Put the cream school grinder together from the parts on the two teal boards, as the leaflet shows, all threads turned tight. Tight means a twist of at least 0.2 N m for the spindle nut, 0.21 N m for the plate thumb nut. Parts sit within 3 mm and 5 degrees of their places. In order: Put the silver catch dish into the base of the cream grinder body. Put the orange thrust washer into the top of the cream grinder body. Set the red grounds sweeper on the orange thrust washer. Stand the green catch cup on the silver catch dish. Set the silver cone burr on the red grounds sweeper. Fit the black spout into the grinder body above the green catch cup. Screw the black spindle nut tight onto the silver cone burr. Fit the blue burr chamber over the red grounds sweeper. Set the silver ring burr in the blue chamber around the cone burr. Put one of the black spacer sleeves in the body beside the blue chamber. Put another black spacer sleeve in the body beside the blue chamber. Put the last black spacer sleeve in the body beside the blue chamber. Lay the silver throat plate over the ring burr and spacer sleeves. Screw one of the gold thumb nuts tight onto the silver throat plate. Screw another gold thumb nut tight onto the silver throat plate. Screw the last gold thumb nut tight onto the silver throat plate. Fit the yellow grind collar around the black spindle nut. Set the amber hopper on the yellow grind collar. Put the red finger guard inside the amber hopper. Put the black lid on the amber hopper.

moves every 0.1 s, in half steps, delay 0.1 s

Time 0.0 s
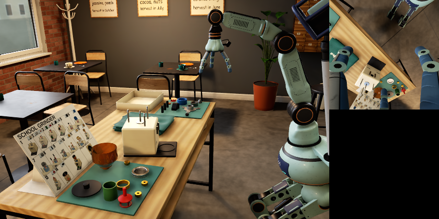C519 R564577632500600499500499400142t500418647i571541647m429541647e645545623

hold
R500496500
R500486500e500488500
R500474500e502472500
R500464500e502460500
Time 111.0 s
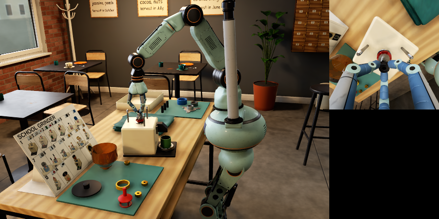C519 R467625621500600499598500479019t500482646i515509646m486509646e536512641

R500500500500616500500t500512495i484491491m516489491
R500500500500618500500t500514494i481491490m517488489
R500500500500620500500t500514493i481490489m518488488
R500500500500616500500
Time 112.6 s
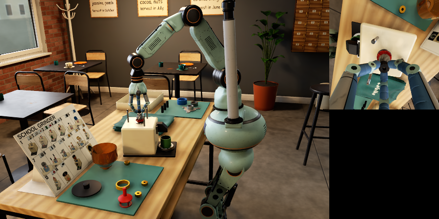C519 R467626621501600500413501550018t500482646i515509646m486508646e535512641

R500500500500616502500
R500498500500618500500
R498500500500620500500
R498500500500618500500
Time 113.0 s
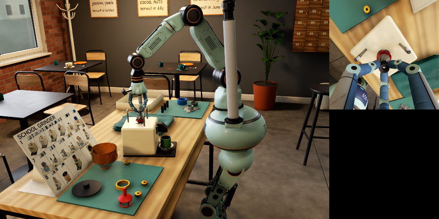C519 R467626621501600500484501599018t500482646i515509646m486508646e535512641

R500498500500616500500
R500500500500618500500
R500500500500612500500t500511495i486492492m514491492
R500498500500568500500t500504499i495497498m505497498
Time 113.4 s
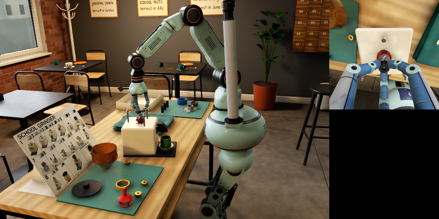C519 R467626621501600499567500574018t500482646i515509646m485508646e535512642

R498500500500524500500t500499500i501500500m499500500
Rt500497500i503502500m497501500
R500500500t500496500m497501500
hold
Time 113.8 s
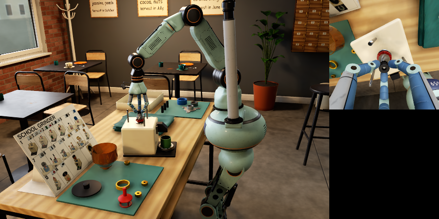C519 R467626621501600499586500550023t500480646i517510646m483510647e535512642

Rt500499500
Ri502501500m498501500
R500500500500492500500t500499500
R500498500500450500500m499501500
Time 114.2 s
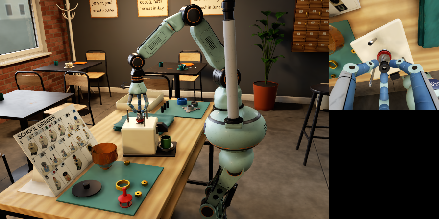C519 R467626621501600499586500551027t500478646i519511646m481510647e535512642

R500496500500406500500m499501500
R500498500500386500500
R500500500500382500500
R500500500500382500500
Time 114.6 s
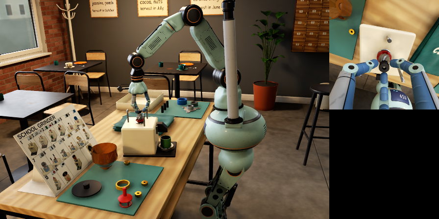C519 R467625621501600499534500594030t500477646i520512646m480511647e535512642

R500500500500382500500
R500500500500384500500i501500501
R500500500500384500500
R500500500498382500500
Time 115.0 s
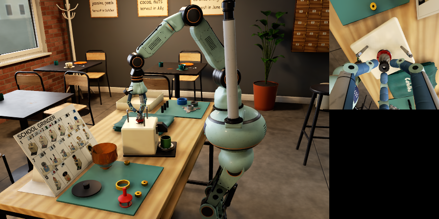C519 R467625621501600500438501579030t500477646i521512647m480511647e535512641

R500500500498382500500
R500500500500384500500
R500500500500382500500
R500500500500382500500
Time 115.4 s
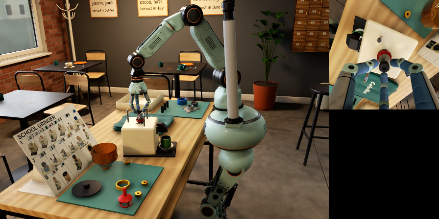C519 R467625621501600500400501501031t500477646i521512647m480511647e535512641

R500500500500384500500
R500500500500382500500
R500500500500384500500
R500500500500384500500
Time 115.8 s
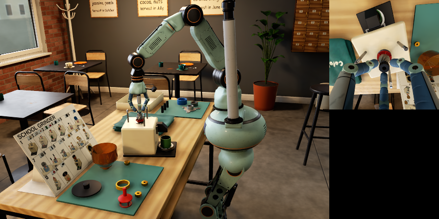C519 R467625621500600500436500423031t500477646i521512647m480511647e536512641

R500500500500380500500
R500500500500382500500
R500500500500382500500
R500500500500384500500
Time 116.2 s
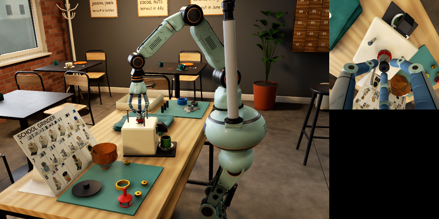C519 R467625621500600500520500402031t500477646i521512647m480511647e536512641

R500500500500384500500
R500500500500382500500
R500500500500380500500
R500500500500380500500
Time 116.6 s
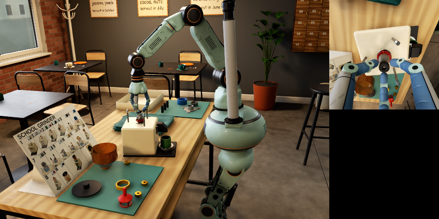C519 R467625621500600499589499454031t500477646i521512647m480511647e536512641

R500500500500390502500t500504501i495497500m504498500
R500502500500434502500
R500502500500476500500t500504500i495497499m504498500
R500502500t500506500i495497500m505498500
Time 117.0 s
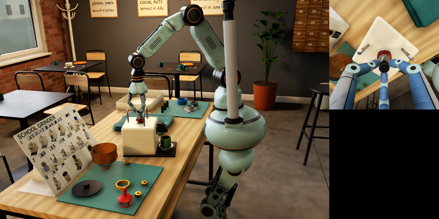C519 R467625621500600499600500505024t500480647i517510647m483510647e536512641

Rt500503500i498499500m502499500
Rt500506497i492496496m507496496
Rt500510494i485492491m513492492
R500502500500508500500t500511494i485491491m514492492
R500500500500550500500
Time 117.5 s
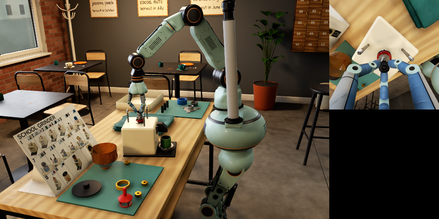C519 R467626621500600499600500505019t500482646i516509647m484509646e535512641

R500500500500594500500
R500500500500612500500t500511494i484491491m514492492
R500500500500616500500t500513494i482490490m516491491
R500500500500618500500t500514493i481489488m518489489
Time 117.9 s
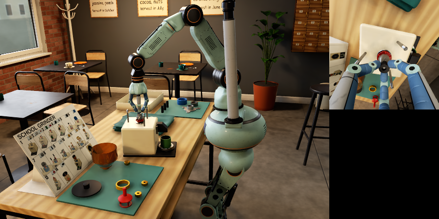C519 R467626621500600500586500449019t500483646i515509646m485509646e535512641

R500500500500620500500t500515493i480488488
R500500500500618500500
R500498500500618500500
R500498500500618500500
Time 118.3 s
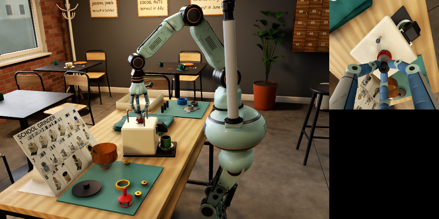C519 R467626621500600500503500400018t500483646i515509646m485509646e535512641

R500500500500618500500
R500500500500618500500
R500498500500618500500
R500500500500618500500
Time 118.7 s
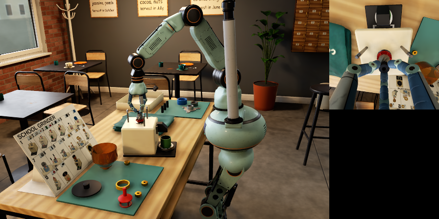C519 R467626621501600500424501435018t500483646i515508646m485509646e535512641

R500500500500618500500
R500498500500618500500
R500500500500620500500
R500500500500616500500
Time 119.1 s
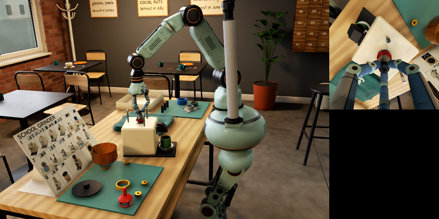C519 R467626621501600500400501508018t500483646i515508646m485509646e535512641

R500498500500618500500
R500500500500620500500
R500500500500618500500
R500498500500616500500
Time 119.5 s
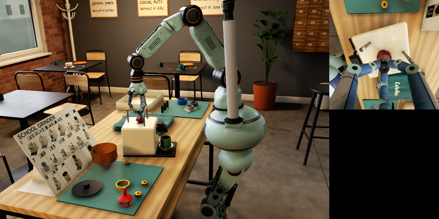C519 R467626621501600499444501583018t500483646i515508646m485509646e535512641

R500500500500618500500
R500500500502618500500
R500498500502616500500
R500500500500618500500
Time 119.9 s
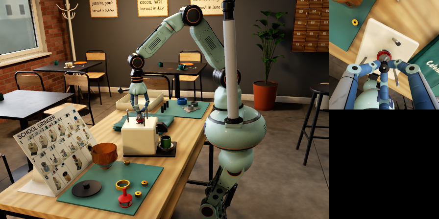C519 R467626621501600499538500592018t500483646i515508646m485509646e535512641

R500500500500612500500t500512494i484491491m514492492
R500498500500568500500t500504499i494497498m505497498
R500500500500524500500t500499500i501500500m499500500
R500500500t500497500i503501500m497501500
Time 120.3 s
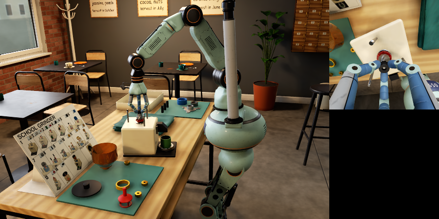C519 R467626621501600499586500551020t500482646i516509647m485509646e535512642

Rt500496500i503502500m497502500
hold
Rt500498500i502502500
Rt500499500m498501500
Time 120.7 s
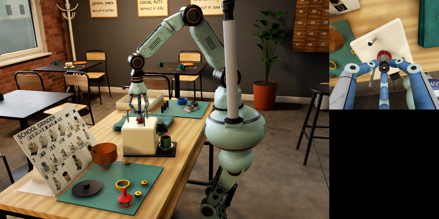C519 R467626621501600499586500551027t500478647i519511647m482511646e535512641

R500500500500492500500t500499500
R500498500500450500500t500499500
R500496500500406500500t500499500
R500496500500386500500
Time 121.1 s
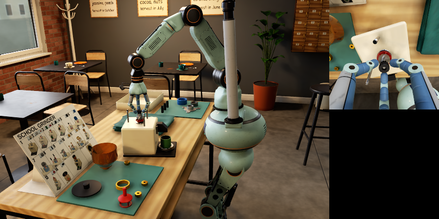C519 R467626621501600499563500578030t500477647i520512647m480512646e535512641

R500498500500382500500
R500500500500382500500
R500500500500382500500
R500500500500382500500
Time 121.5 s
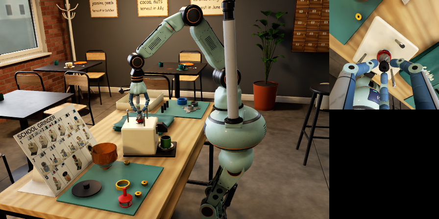C519 R467625621501600500489500599030t500477647i520512647m480512646e535512641

R500500500498382500500
R500500500498384500500
R498500500500382500500
R500500500500382500500
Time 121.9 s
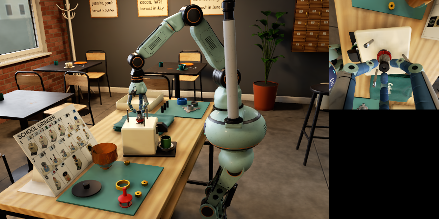C519 R467625621501600500416501554030t500477647i520512647m480512646e535512641

R500500500500382500500
R500500500500384500500
R500500500500384500500
R500500500500384500500
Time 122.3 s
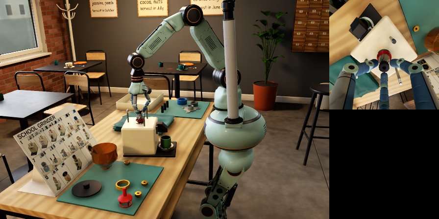C519 R467625621501600500409500458030t500477647i520512647m480512646e535512641

R500500500500382500500
R500500500500380500500
R500500500500382500500
R500500500500384500500
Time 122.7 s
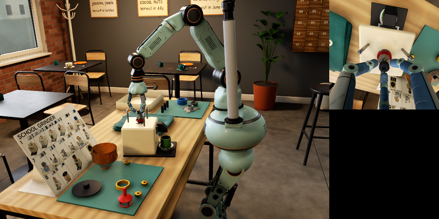C519 R467625621500600500476500403030t500477647i520512647m480512646e535512641

R500500500500382500500
R500500500500382500500
R500500500500384500500
R500500500500382502500
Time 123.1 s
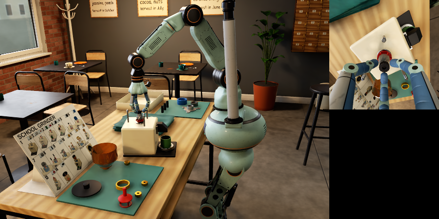C519 R467625621500600499560499420030t500477647i520512647m480512646e535512641

R500500500500382502500
R502500500500384500500
R500500500500388500500t500505500i495497500m503498500
R500502500500432500500
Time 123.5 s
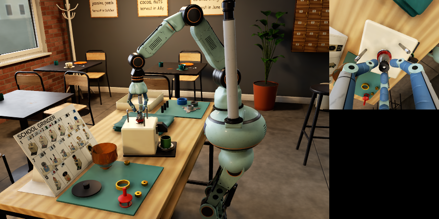C519 R467625621500600499600500494029t500478647i519511647m480512646e536512642

R500504500500476500500t500505500m503498500
Rt500505500m504498500
Rt500499500i500500499
Rt500501500i497498499m501500500
Rt500507497i489494495m507495496
R500502500500508500500t500513494i484491491m513492492
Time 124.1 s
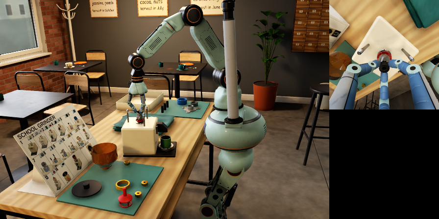C519 R467626621500600499600500505022t500481647i517509647m484510647e535512641

R500502500500550500500
R500500500500594500500i484491492m513493493
R500500500500612500500t500512494i484491491m514492492
R500500498500616500500t500514493i482490490m516491491
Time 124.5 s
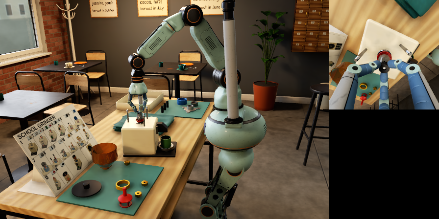C519 R467626621500600499595500468019t500483646i515508646m484509646e535512641

R500500498500618500500t500515492i479489488m518490489
R500500500500618500500
R500500500500620500500
R500500498500616500500
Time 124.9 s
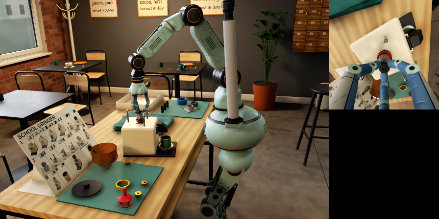C519 R467626621500600500525500403018t500484646i516508646m485509645e535512641

R500500498500618500500
R500500500500618500500
R498500500500620500500
R498500500500616500500
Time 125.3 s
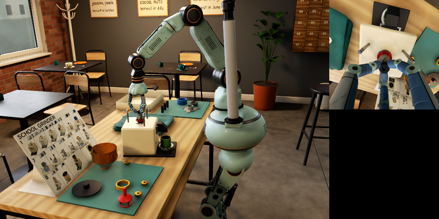C519 R467626621500600501440501420018t500483646i515508646m485509645e535512641

R498498500500618500500
R498500500500620500500
R498500500500618500500
R498500500500618500500
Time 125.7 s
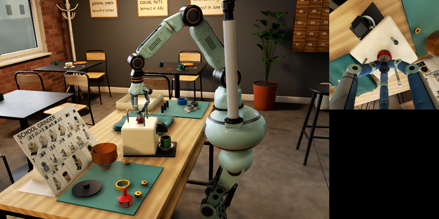C519 R467626621501600501401501484018t500483646i516508646m485509645e535512641

R498500500500618500500i479491488m517490490
R500500500500618502500
R500500500500616502500
R500500500500618500500
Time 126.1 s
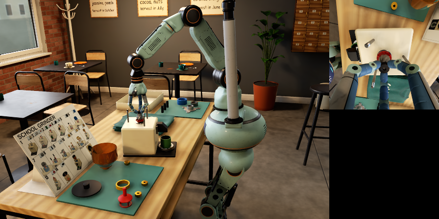C519 R467626620501600500435501576018t500483646i515508646m484508645e535512641

R500500502500616500500
R500500502500618500500
R500500500500618500500
R500500500500618500500
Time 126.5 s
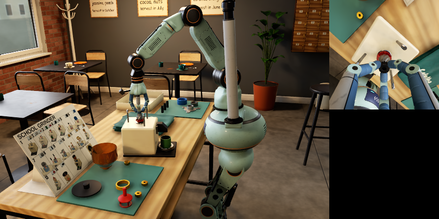C519 R467626620501600499506501600018t500484646i515508646m484508645e535512641

R500500500500616500500
R500500500500610500500t500511495i484492492m514493493
R500500500500568500500t500504499i494497498m505497498
Rt500499500i501500500m499500500
